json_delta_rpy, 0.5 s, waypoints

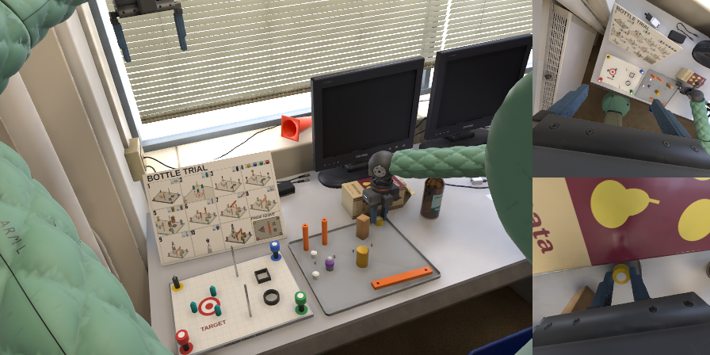R 793 -468 764, 0 0 -100, -14 -99 0, 28. L 897 104 1414, 0 0 -100, 0 -100 0, 110. Base. Camera 67 251 1585, 77 -34 -54, -46 -88 -10

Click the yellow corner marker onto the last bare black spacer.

{"right": {"position": {"x": 1.0, "y": 10.8, "z": 65.1}, "grip": 0.15}, "left": {"position": {"x": -0.2, "y": -0.1, "z": 0.1}}}
